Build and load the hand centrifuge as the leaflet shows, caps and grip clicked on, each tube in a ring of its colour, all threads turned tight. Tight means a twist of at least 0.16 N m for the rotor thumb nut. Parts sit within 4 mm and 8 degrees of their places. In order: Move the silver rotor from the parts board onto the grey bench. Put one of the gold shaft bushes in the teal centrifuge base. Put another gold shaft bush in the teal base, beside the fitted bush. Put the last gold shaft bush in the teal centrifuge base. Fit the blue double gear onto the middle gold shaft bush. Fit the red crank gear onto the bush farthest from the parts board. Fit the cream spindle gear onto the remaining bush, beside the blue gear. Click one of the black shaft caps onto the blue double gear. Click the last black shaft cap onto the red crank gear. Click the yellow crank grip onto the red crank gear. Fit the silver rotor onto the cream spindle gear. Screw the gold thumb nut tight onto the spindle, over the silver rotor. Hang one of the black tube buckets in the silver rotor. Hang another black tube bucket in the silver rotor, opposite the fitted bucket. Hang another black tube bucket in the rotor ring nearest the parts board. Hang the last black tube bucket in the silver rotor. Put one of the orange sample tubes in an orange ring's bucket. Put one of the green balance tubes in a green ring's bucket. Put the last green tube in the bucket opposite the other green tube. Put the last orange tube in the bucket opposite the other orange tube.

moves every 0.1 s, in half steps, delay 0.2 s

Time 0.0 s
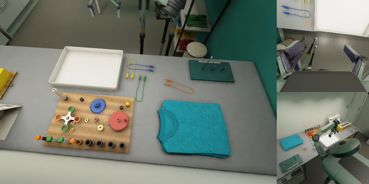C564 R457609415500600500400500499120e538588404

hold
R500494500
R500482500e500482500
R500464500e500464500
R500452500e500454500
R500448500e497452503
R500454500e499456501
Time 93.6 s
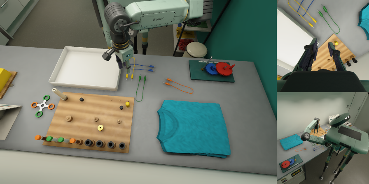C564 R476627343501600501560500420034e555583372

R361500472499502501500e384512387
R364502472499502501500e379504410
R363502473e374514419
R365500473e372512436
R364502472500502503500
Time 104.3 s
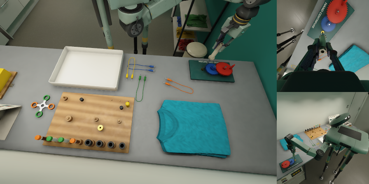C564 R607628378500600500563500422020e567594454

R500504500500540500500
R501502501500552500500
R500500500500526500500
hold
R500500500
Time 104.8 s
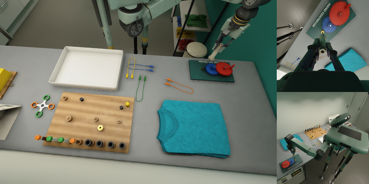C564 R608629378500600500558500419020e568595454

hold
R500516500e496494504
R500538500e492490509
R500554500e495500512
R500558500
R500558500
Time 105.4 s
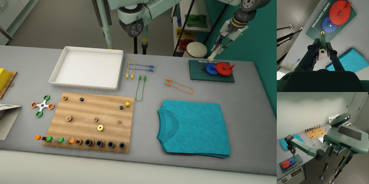C564 R607635378500600500558500418020e567595456

R500558500
R499552501
R500542500
R500528500
R500510500
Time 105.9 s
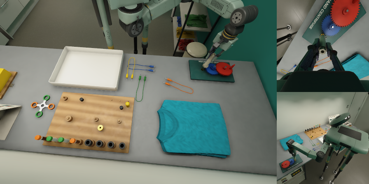C564 R607650378500600500558500419020e568602458

hold
hold
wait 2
R500500500500498500500
hold
R500506500500498500500
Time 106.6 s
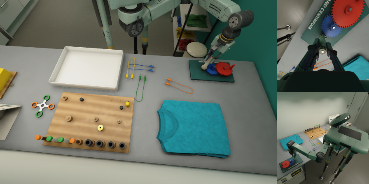C564 R607652378500600500558500419020e568602458

R500510500
R500512500
R500512500
R499512501
R499508501
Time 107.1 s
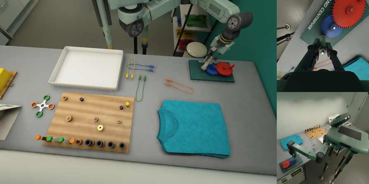C564 R608654378500600500559500419020e568604458

hold
hold
R499502501501500501513
R500494503
R499472501
R500444500
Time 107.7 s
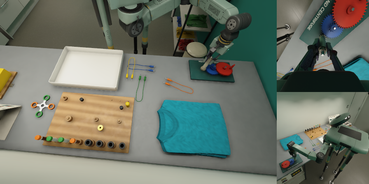C564 R607655378500600500559500419024e568604459

R499424499
R491418498
R464436489
R434464481
R402484471
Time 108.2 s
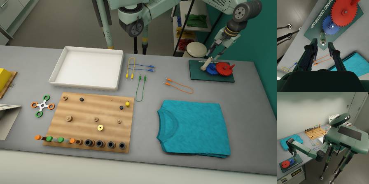C564 R606638378500600500559500419033e566595457

R381494465500500500497
R371500464e490476499
R369502463e492474490
R369502463e503486479
R371500464e520506466
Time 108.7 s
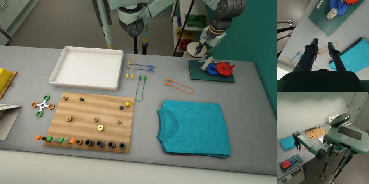C564 R577635369501600500559500419030e563589457

R369500463
R369502463e522494439
R368502462e526494424
R368500462e528498407
R368500462e521492393
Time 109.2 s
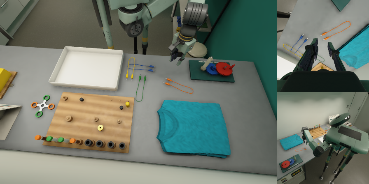C564 R539635359501600500559500419030e568587443

R371502461e518500376
R368500462e512508355
R368500462e499512343
R371500461e478500345
R372500463e459500345
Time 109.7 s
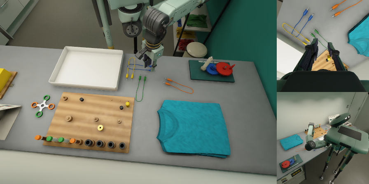C564 R507635350501600500559500419030e571586407

R368500462e445508340
R371500461e430510351
R366500463e413510357
R366502463e401506373
R369504463e395516386
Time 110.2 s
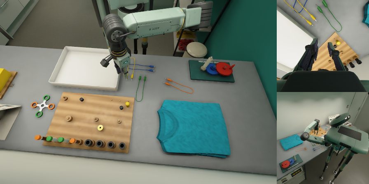C564 R469635339501600501559500419030e554586367

R371506461e387510404
R372516463e387500425
R369524463
R376540464
R386560465
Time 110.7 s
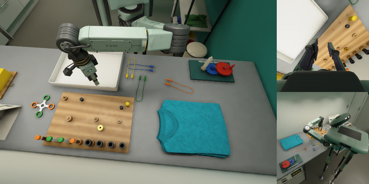C564 R435638330501600501559500419030e523587343

R412582472
R437596481
R468586490
R490564496
R500534497
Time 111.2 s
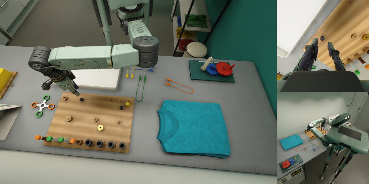C564 R414656324501600501559500419030e504595334

hold
R501502499
hold
hold
R501516499
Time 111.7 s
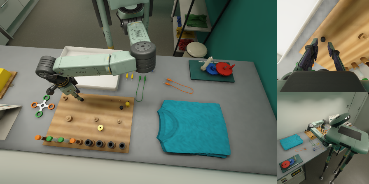C564 R414663324500600500559500419030e504597333

R503534497
R501548499500498500500
R501554501
R501544501
R500528500
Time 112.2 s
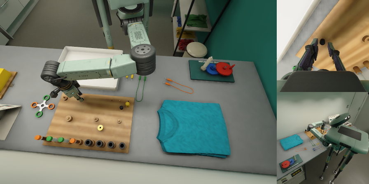C564 R414672324500600500560500420030e504601332

R500512500
R500504500
hold
R500500500500500500470
hold
hold
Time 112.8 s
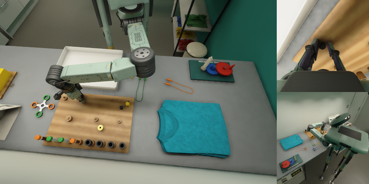C564 R414676324500600500560500420028e504603331

hold
hold
hold
R500498500
R500486500
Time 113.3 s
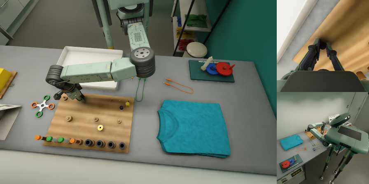C564 R414676324500600500560500420018e504603331

R501474499
R501480499
hold
hold
R501472501
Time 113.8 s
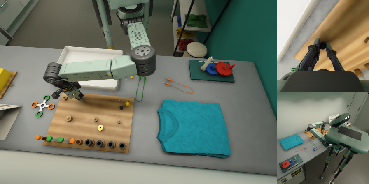C564 R415672324500600500560500420018e504601332

R509440502
R527410506
R547396513
R575402519e573462533
R598414526
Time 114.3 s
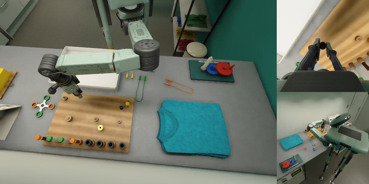C564 R420655325499600500560500420018e510593336

R615434528503502500500
R621450531
R625464532501502499500
R631474534
R631484534503502497500
